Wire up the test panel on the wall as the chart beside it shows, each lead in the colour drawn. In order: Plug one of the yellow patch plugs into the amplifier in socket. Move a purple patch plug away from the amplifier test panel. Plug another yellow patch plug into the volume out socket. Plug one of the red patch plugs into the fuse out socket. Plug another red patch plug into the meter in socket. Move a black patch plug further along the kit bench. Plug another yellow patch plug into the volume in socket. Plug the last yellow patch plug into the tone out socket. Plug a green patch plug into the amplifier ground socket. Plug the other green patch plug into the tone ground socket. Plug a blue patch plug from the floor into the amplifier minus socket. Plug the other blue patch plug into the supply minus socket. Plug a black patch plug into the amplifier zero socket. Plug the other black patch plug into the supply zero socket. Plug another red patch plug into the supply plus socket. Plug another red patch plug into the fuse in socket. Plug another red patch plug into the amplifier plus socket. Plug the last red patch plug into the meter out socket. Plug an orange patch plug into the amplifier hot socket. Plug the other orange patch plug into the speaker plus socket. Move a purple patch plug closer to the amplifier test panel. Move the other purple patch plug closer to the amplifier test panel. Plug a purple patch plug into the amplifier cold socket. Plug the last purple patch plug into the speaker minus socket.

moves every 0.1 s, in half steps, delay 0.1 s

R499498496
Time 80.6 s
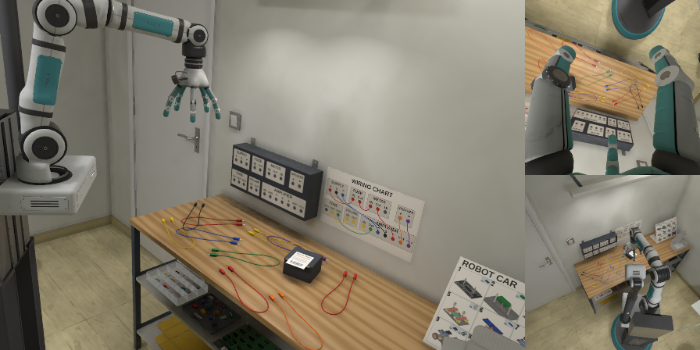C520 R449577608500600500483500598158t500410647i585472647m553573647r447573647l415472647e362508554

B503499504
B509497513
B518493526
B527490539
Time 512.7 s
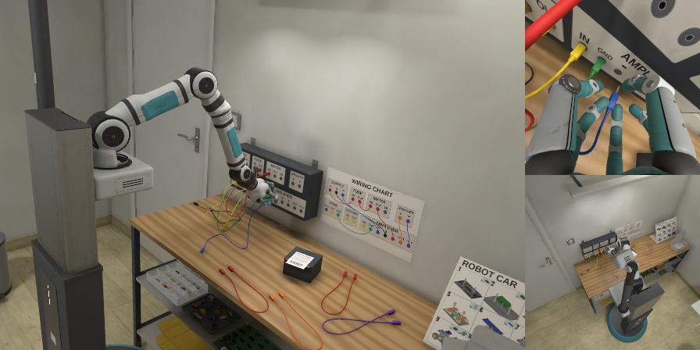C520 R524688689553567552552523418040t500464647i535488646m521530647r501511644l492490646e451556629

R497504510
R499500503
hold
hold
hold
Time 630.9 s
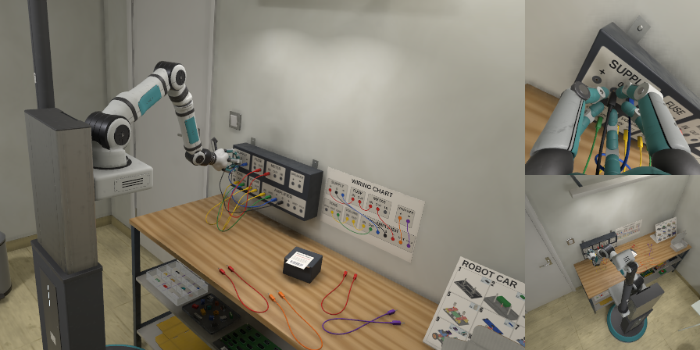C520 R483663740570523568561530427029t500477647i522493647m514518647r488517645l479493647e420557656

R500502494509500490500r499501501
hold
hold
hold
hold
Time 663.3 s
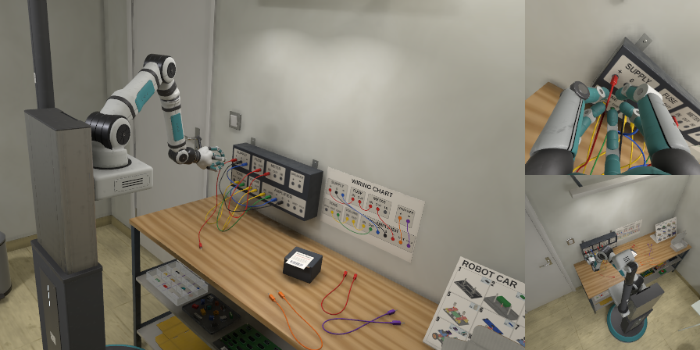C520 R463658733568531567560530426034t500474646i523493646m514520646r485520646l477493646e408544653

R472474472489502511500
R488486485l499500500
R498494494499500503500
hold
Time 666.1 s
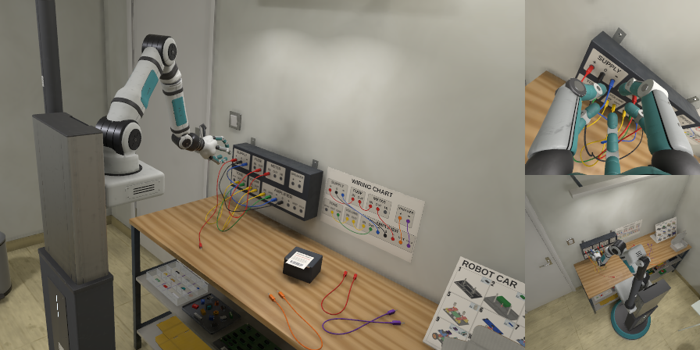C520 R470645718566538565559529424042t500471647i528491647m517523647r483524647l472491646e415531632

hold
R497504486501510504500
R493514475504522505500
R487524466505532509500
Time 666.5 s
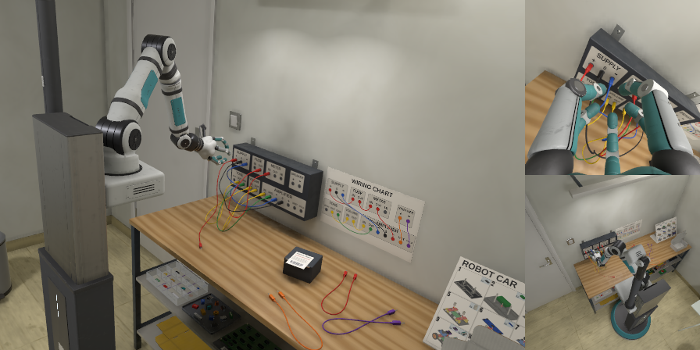C520 R470646715570538560552531420042t500471647i528491647m517523647r483524647l472491646e414531633

R484532459506542511500
R483540449506552511500
R481550443506558511500
R480554441506560511500
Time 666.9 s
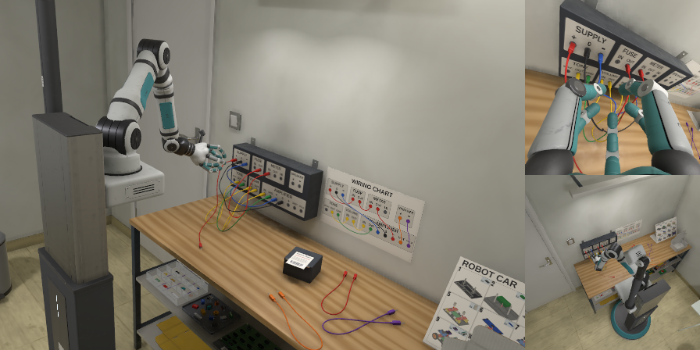C520 R466656705584542533517538409042t500471647i528491647m517524647r483524647l472491646e407537640

R481558443505562509500
R482560447506562511500
R483560449504562511500
R483560451505564513500
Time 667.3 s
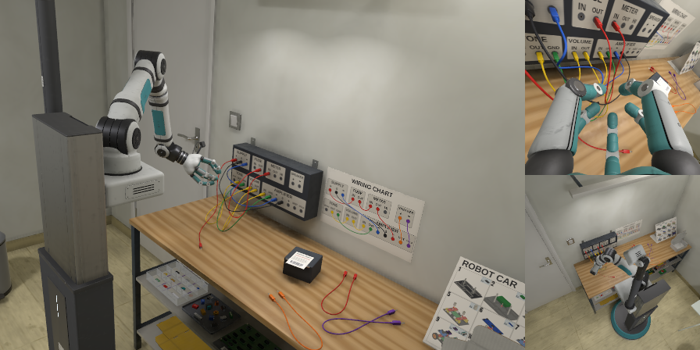C520 R462670692587549494471542414042t500471647i528491647m517524647r483524647l472491646e404549648

R485562454505562513500
R486560456505562513500
R488560457506562515500
R489560459506562517500
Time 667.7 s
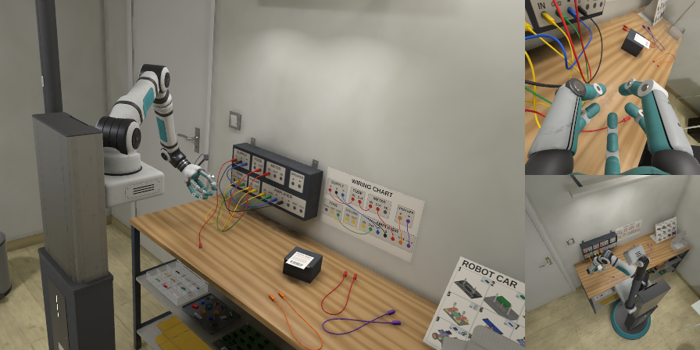C520 R459684682570558458431539440042t500471647i528491647m517524647r483524647l472491646e408561654

R490560461504560518500
R490560463504560518500
R491560465504558518500
R492554469503548518500
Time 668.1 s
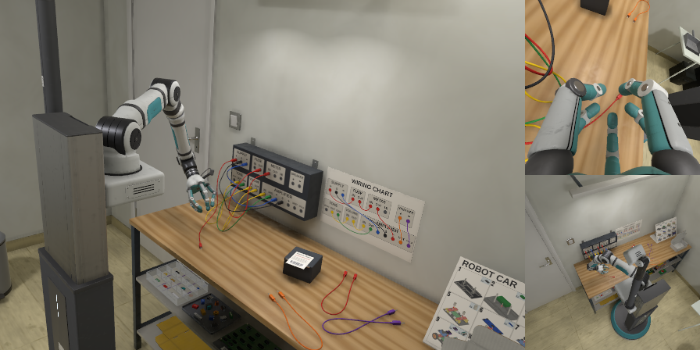C520 R455698673536566435407530479042t500471647i528491647m517524647r483524647l472491646e418574655

R495548476503538514500
R496536484502526510500
R496524491502514506500
R498512494501506502500
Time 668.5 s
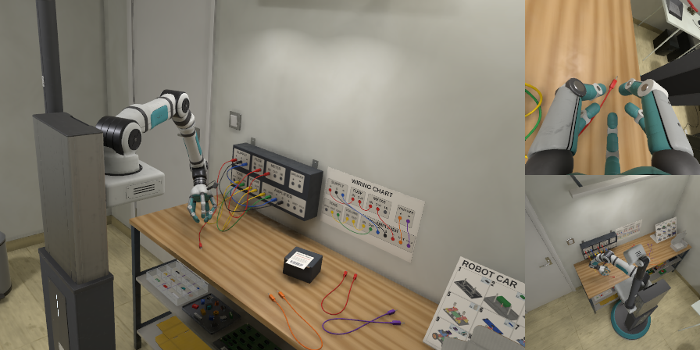C520 R454707670516569430403522499042t500471647i528491647m517524647r483524647l472491646e425582655

hold
hold
hold
R503506484
R504516471
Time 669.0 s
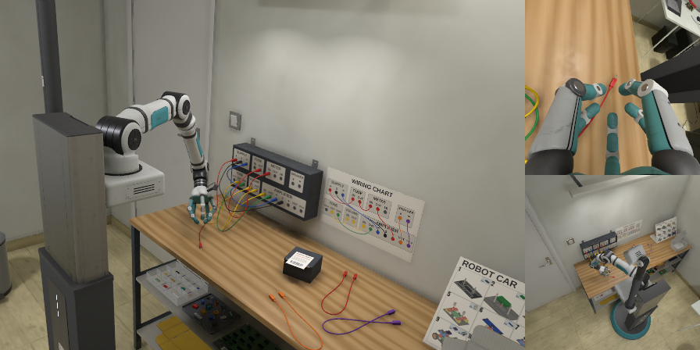C520 R454708669516569430403522500042t500471647i528491647m517524647r483524647l472491646e425582655

R503526456502502499500
R504532447
R505534445500502500500
R505534447
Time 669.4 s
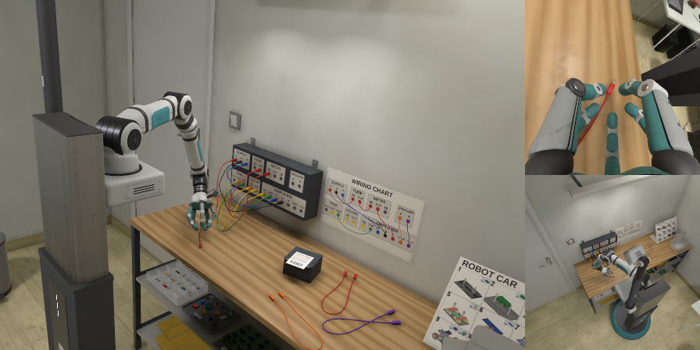C520 R455714660515570430403523501042t500471647i528491647m517524647r483524647l472491646e428583654

R505532456
R502528467
R501524480
R500520489
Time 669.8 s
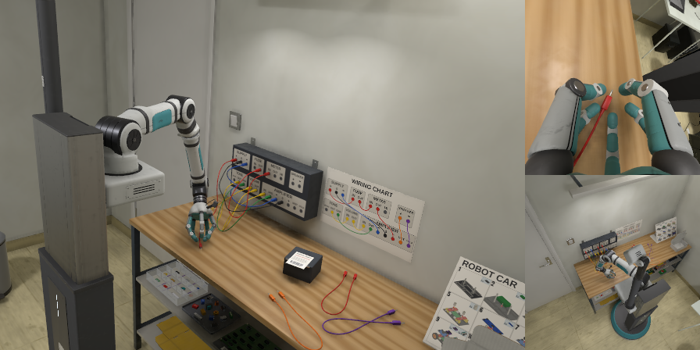C520 R456722651515569429403522502042t500471647i528491647m517524647r483524647l472491646e430587654

R500516496
R500510496
Rl499500501
R500504494r497501501
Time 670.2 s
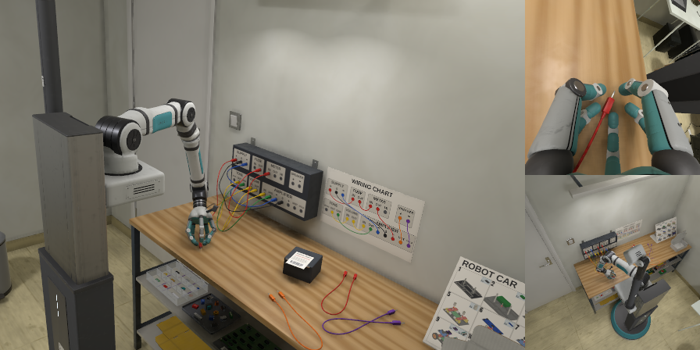C520 R456724651515570430403522502041t500471647i528491647m517524647r485523646l474491645e430589654

Rl497500502
Rr495501502l496500502
Rt500493500i507498500m505506500r505490501l510504501
Rr504490501l510505501
Rl508505500
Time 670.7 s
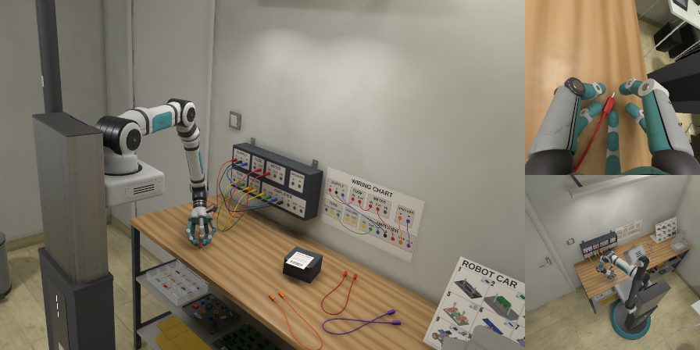C520 R456725650515570430403522502043t500466647i532490647m520527647r489517647l481493647e430589654

Rr501495500l505504500
Rr500494500
Rr501493500l505505500
Rr501492499l505505499
Rl506506499
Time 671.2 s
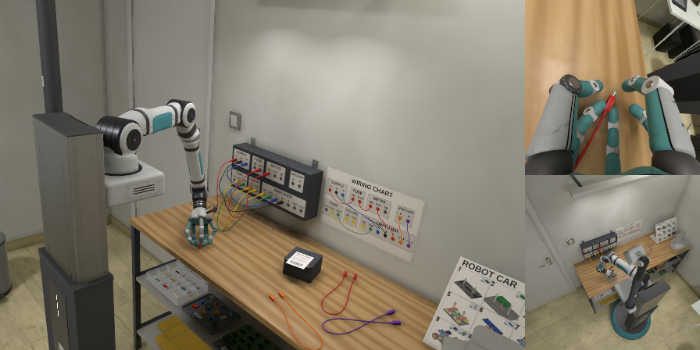C520 R456725650515569430403522502045t500464647i535489647m522529647r491516649l483493649e430589654

Rr500493499
Rl504506498
hold
hold
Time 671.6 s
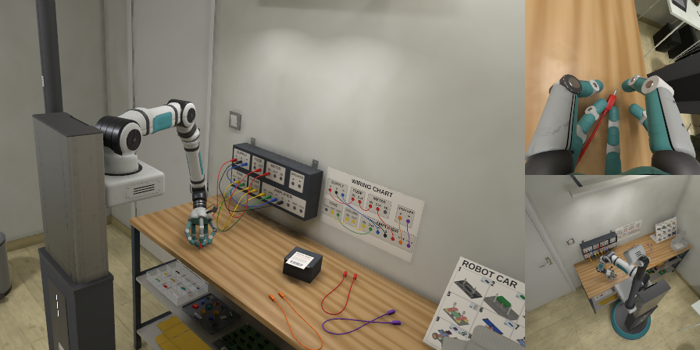C520 R456725650515569430403522502044t500464647i535489647m522529647r492515650l485493650e430589654

Rr508484490l516508490
Rr509484490l517508489
Rr506485491l515509491
Rr498488496l506511496
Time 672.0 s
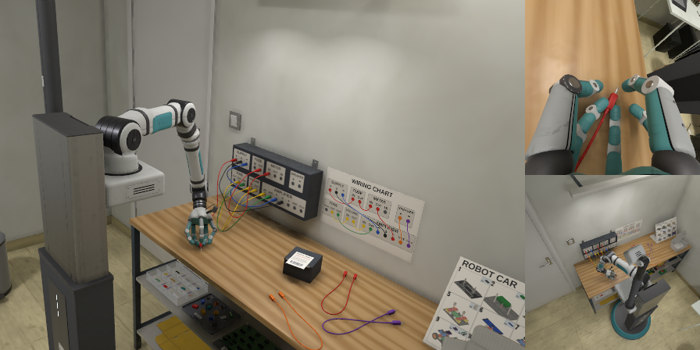C520 R456725650515569430403522502041t500464647i535489647m522529647r500512646l493490646e430589654

hold
hold
hold
hold
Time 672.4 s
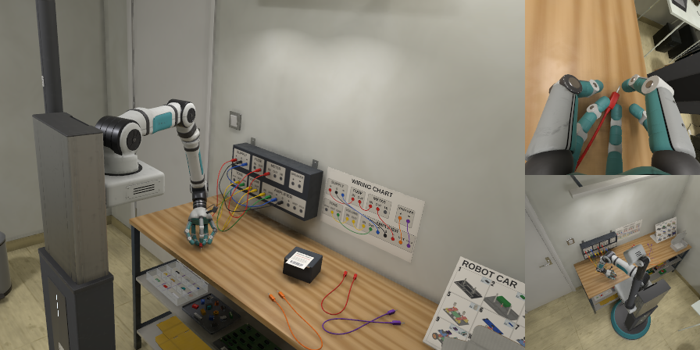C520 R456725650515569430403522502041t500464647i535489647m522529647r499513647l493491647e430589654

hold
R499484498
R499468498
R502454499
R501444497
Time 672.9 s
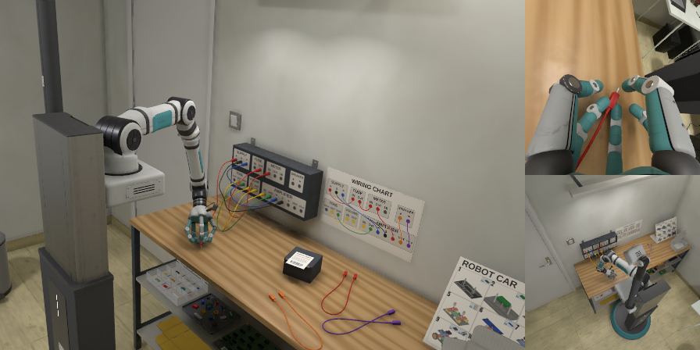C520 R456721650515570430403522501041t500464647i535489647m522529647r499513647l493491647e430583653

R499440498
R499444498
R499458498
R500474496
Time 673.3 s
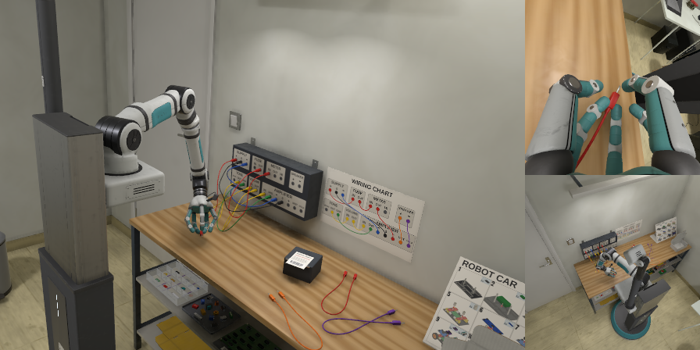C520 R456708650515570430403522502041t500464647i535489647m522529647r499513647l493491647e429573652

R500486496
hold
hold
hold
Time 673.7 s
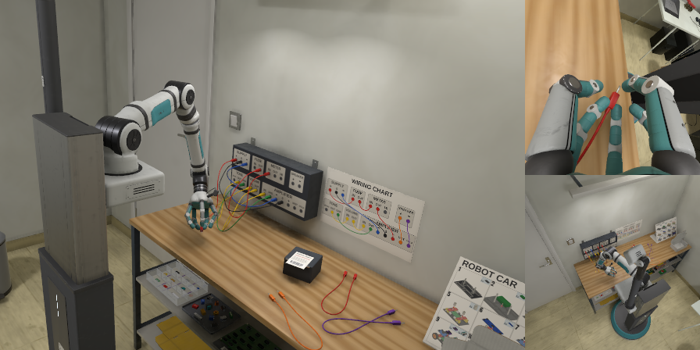C520 R456706650515569430403522502041t500464647i535489647m522529647r499513647l493491647e429572651

hold
Rr501488494l507509495
Rr504481489l513512489
hold
Rr502483491
Rr498485493l507514493
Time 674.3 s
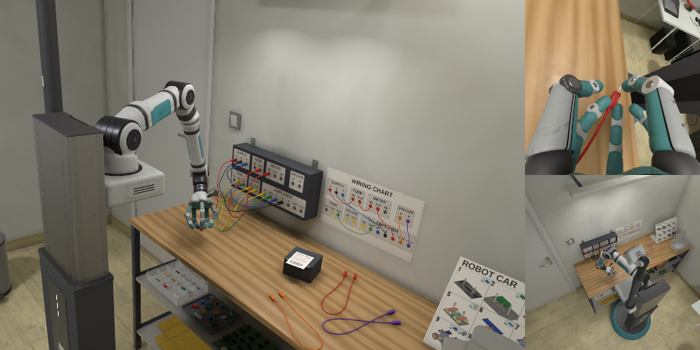C520 R456706650515569430403522502040t500464647i535489647m522529647r503511644l497489644e429572651

Rl506515494
hold
hold
hold
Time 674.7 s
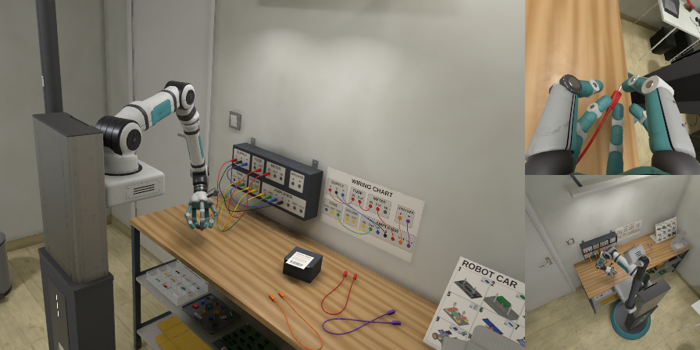C520 R456706650515569430403522502040t500464647i535489647m522529647r503511644l497489644e429572651

R501486502502496499500
R504472505501488497500
R506458511502474495500
R508452516502460495500
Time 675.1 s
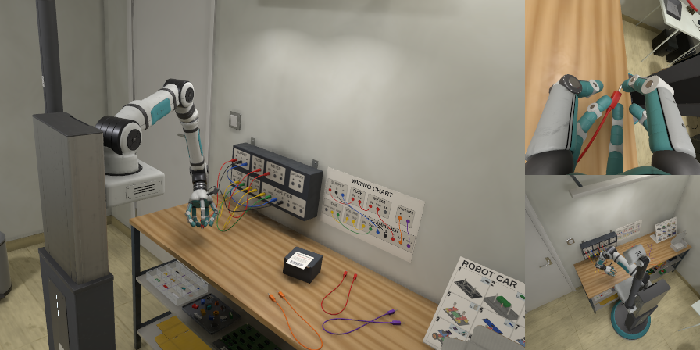C520 R457702651521570431403524495040t500464647i535489647m522529647r503511644l497489644e426566651

R512448525503450492500
R516448530503442492500
R517446534504438494500
R518446536504436494500
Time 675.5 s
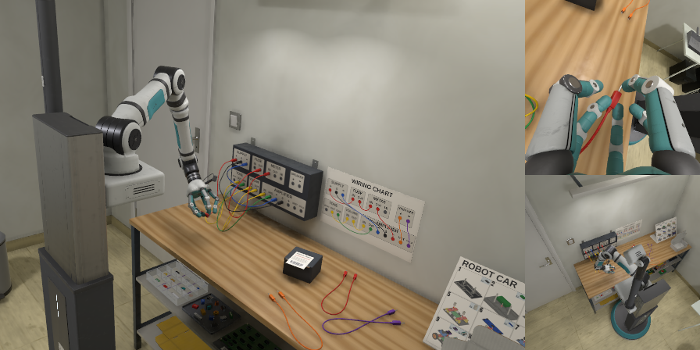C520 R460691658549570448414529458040t500464647i535489647m522529647r503511644l497489644e417553648

R519446540505436496500
R520446542504438499500
R523446543504438499500
R524448547504438499500
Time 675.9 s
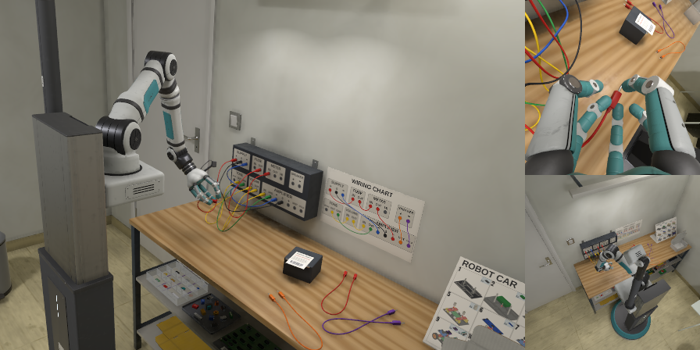C520 R465679669569570479444532424040t500464647i535489647m522529647r503511644l497489644e413541641

R525450548504436499500
R528450551503436501500
R529452553500438500500
R529454555499438498500
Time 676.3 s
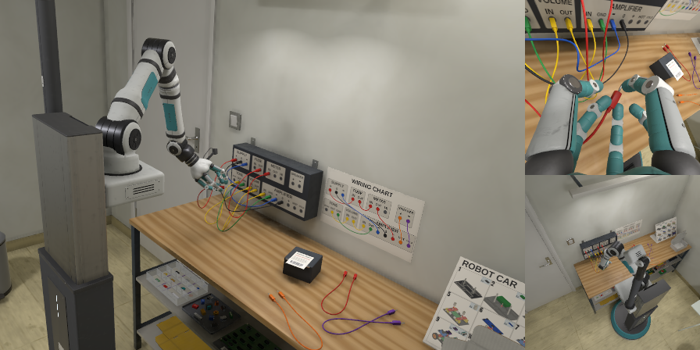C520 R471668682570570515486533407040t500464647i535489647m522529647r503511644l497489644e416531631

R530458557497438497500
R530462557496438495500
R531470554493442494500
R534478551491452493500
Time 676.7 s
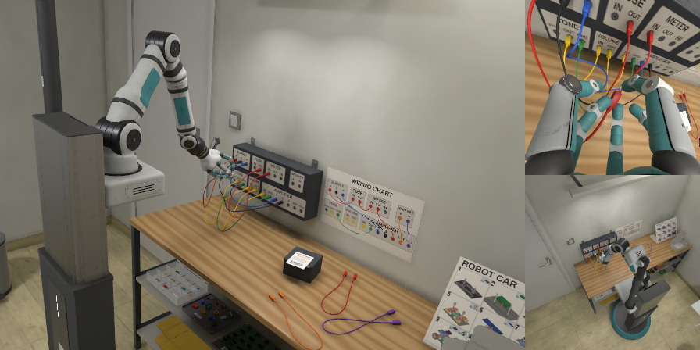C520 R477660696558569543531530410040t500464647i535489647m522529647r503511644l497489644e422527624

R540488549493464492500
R544496548493476494500
R547502546497488497500
R549504546
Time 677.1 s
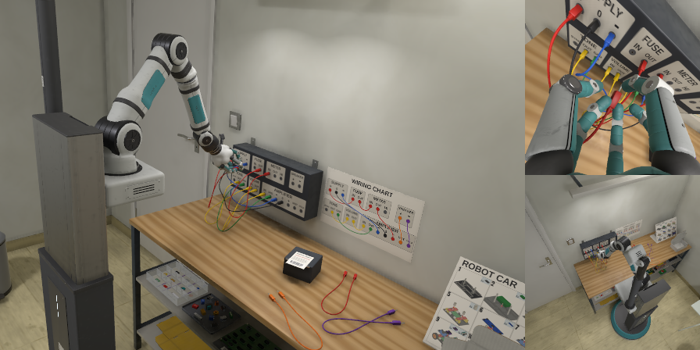C520 R486659708550570551554522418040t500464647i535489647m522529647r503511644l497489644e428531626

R545506541
R538506533
R528502524
R516500515
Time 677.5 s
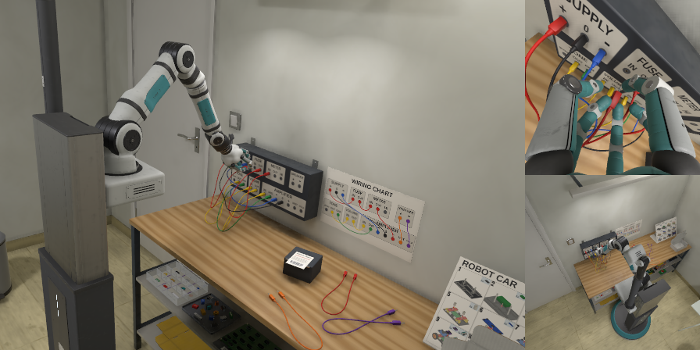C520 R495661717550570552554522419040t500464647i535489647m522529647r503511644l497489644e432537630

R508498505
hold
hold
hold
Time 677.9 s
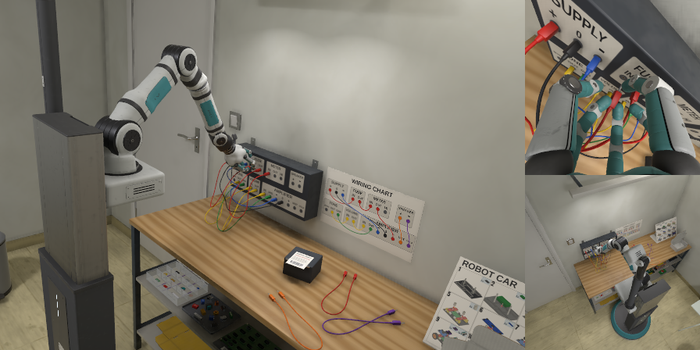C520 R497661718550570552554522419040t500464647i535489647m522529647r503511644l497489644e432538631

hold
hold
Ri510497500
hold
hold
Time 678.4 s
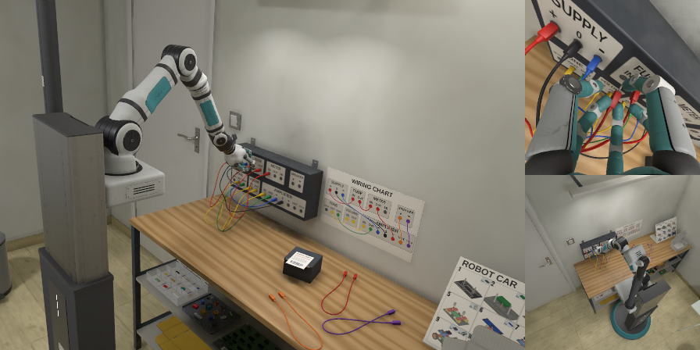C520 R497661718550570552554522419040t500464647i541487647m522529647r503511644l497489644e432538631

hold
hold
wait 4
Ri485505500m510513500
hold
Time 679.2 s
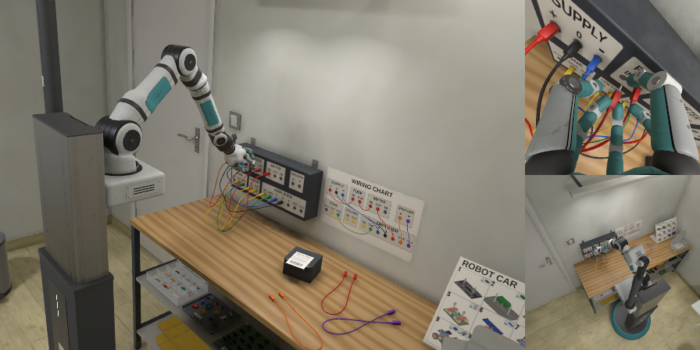C520 R497661718550570552554522419042t500464647i542486647m523531647r503511644l497489644e432538631

Ri485505500
hold
Rm501502500
hold
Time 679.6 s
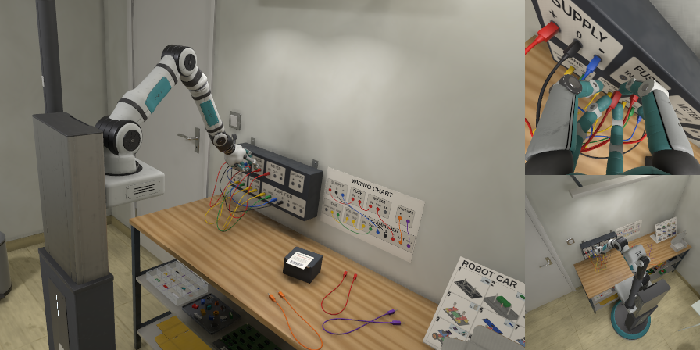C520 R497661718550570552554522419051t500464647i527491647m531542647r503511644l497489644e432538631

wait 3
R503502503499500503500
R507504508
R509504507497502503500
R509504507
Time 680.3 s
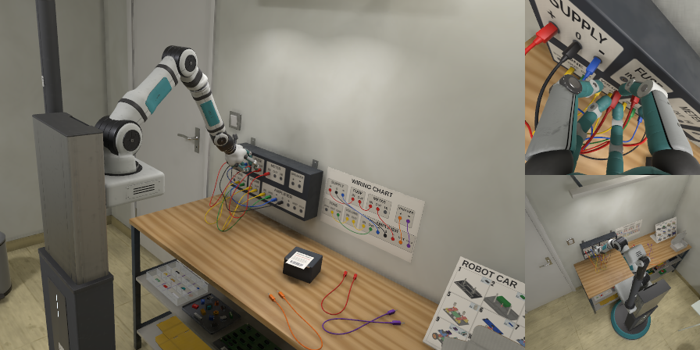C520 R498662720549571551553522418051t500464647i527491647m531543647r503511644l497489644e433539632

R506502504
R504500500
R504498500
R506500500
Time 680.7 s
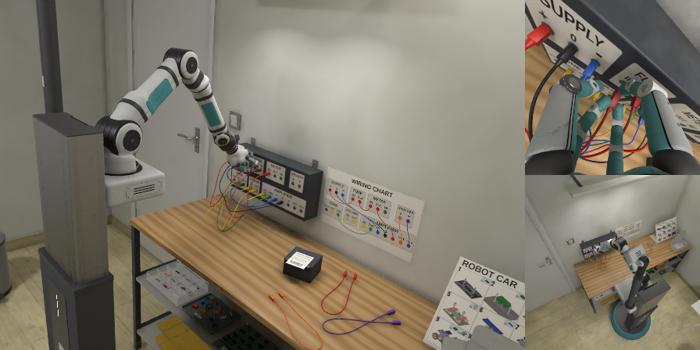C520 R499663721549572550553522418051t500464647i527491647m531543647r503511644l497489644e434541633

R506502500
R504502500
R503500501
R503496501
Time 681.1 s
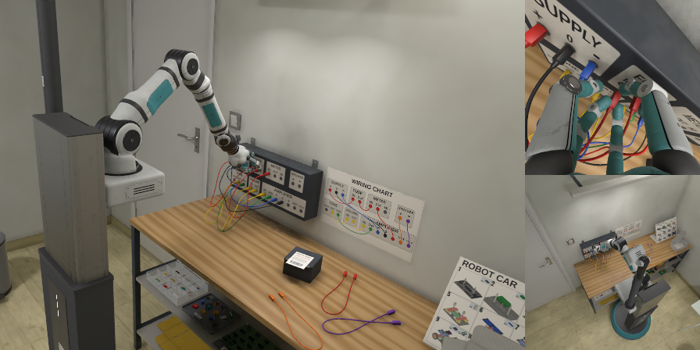C520 R500663722549572550553522418051t500464647i527491647m531543647r503511644l497489644e435542633

R502496499
hold
hold
R500498496506500493500
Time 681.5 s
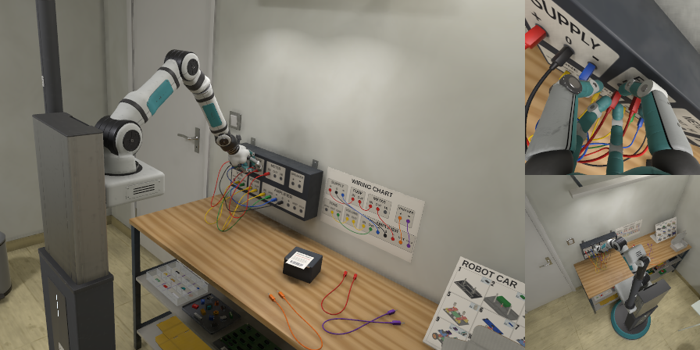C520 R500663722549572550553522418052t500464647i527491647m531543647r503511644l496490644e435542633

R500496496512500487500
R499496496516500485500
R499494496516500485500
R500494500511500489500
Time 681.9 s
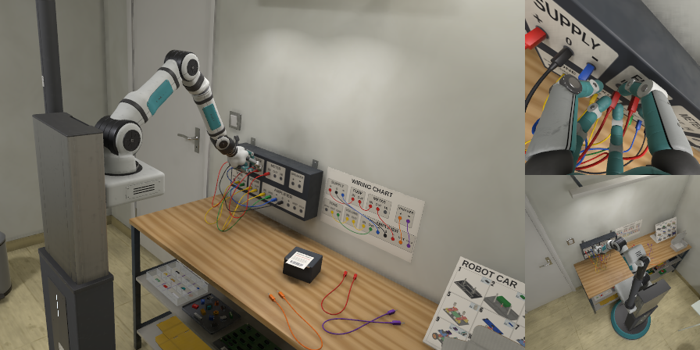C520 R500663722555562556555524420051t500464647i527491647m531543647r503511644l496490644e434543634

R503496503
R508496503
R510494505
hold
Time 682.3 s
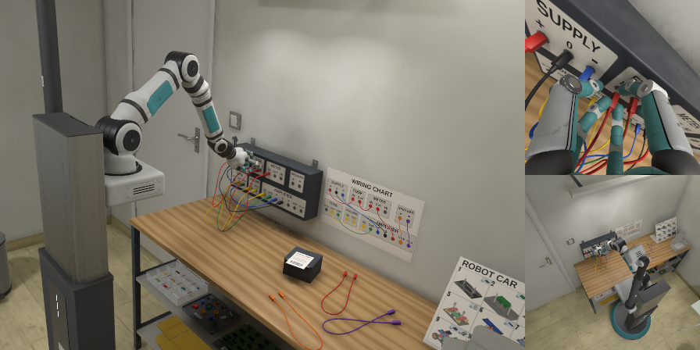C520 R501662723556559558555525421052t500464647i527491647m531543647r502512645l496490644e435543634

hold
hold
hold
hold
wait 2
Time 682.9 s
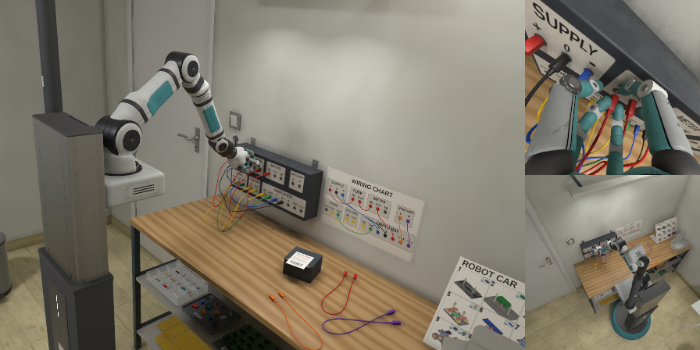C520 R502662724557559558555525421052t500464647i527491647m531543647r502512645l496490644e435543634

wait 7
Rr500485492l509511491
Rr501478487l513515488
hold
Rr500480489l509516491
Rl508517491
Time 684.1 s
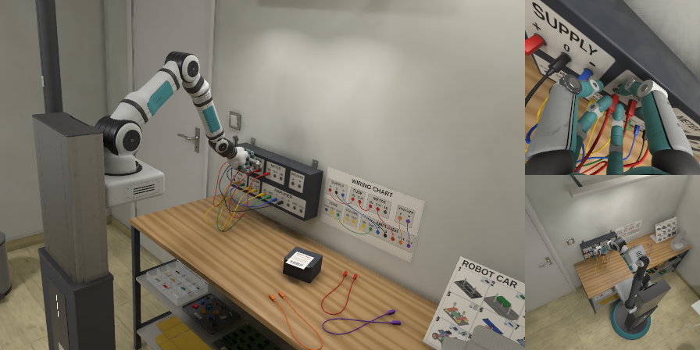C520 R502662724557559558555525421051t500464647i527491647m531543647r503511643l499489642e435543634

hold
Rr500480489
hold
hold
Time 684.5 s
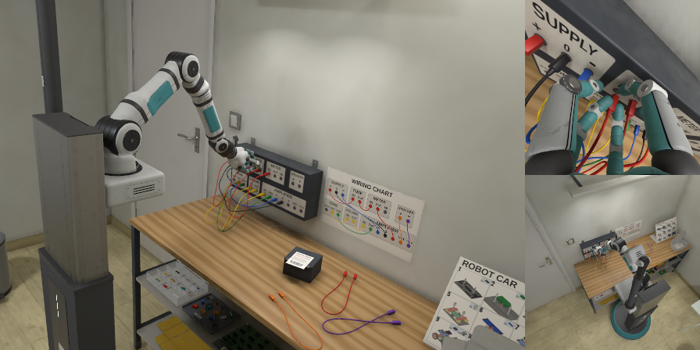C520 R502662724557559558555525421051t500464647i527491647m531543647r503511643l499489642e435543634

hold
hold
R501500497506500493500
R501504497512500487500
R501504497516500485500
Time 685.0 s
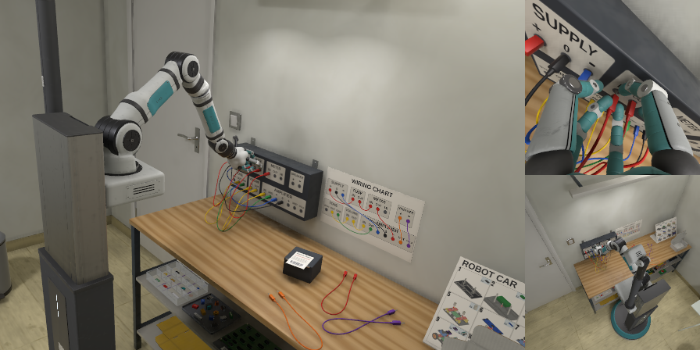C520 R501662724558555560556525421051t500464647i527491647m531543647r503511643l499489641e435545635

R501502497514500486500
R504500499507500491500
R507498502
R508496503
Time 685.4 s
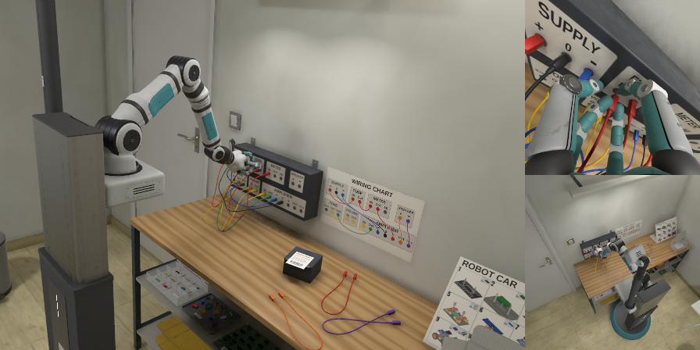C520 R502663724562546564558527423051t500464647i527491647m531543647r504511643l499490641e435548637

R510498505
hold
hold
Ri501499500
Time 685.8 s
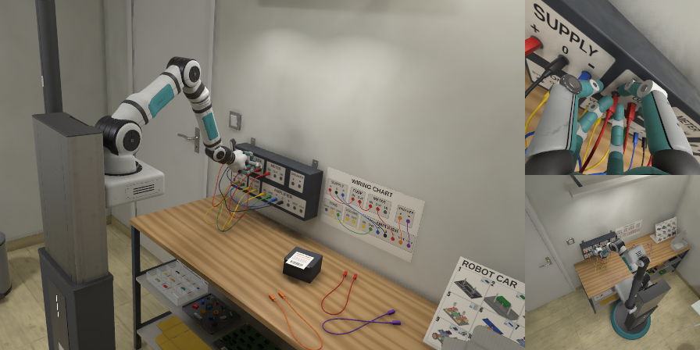C520 R503663725562545564559527424051t500464647i526492647m531543647r504511643l500490641e436548637

Ri502499500
Ri503498500
Ri504498501
Ri505497501
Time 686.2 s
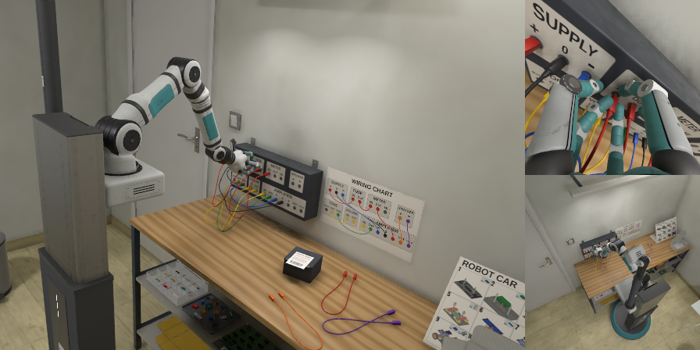C520 R503663725562545564559527424051t500464647i527491646m531543647r504511643l500490641e436548637

Ri505498502
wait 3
Rt500514500i492503501m492489500r496502500l493500503
Ri490504501m492490503r494509501l490497501
Ri490504501m492490503r494509501l490496501
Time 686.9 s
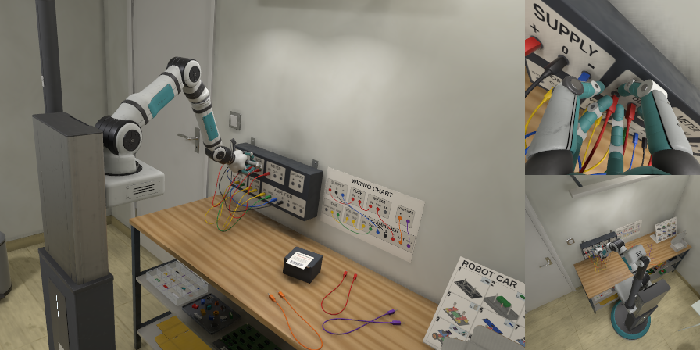C520 R503662725562545564559527424041t500474647i523493647m527537648r501514643l496489642e436548637

Ri489504499m492489501r494509500l490496500
Ri498501499m491488499r494509499l488495501
Ri503499499m490486498r496506500l489496502
Ri506498500m488486497r498503501l494498503
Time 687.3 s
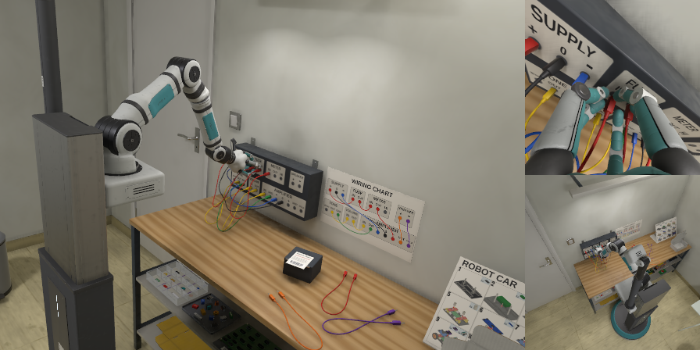C520 R503662725563545563558527423039t500478647i516495646m522528650r495523643l483484642e436548637

Rm486486495l498499502
Rm484486492
Rm494494497r497497501l500504501
Rm502501501r495496502l499507502
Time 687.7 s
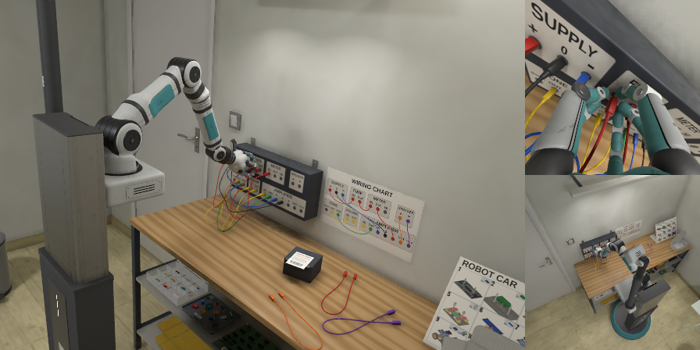C520 R503663725562545564558527423025t500478647i521494647m506512643r493524644l481484644e436548637

Rm509508504r496496502
Rm508507503r497497501l499504501
Rm504504502l499503501
Rm500501500r498498500l499503500
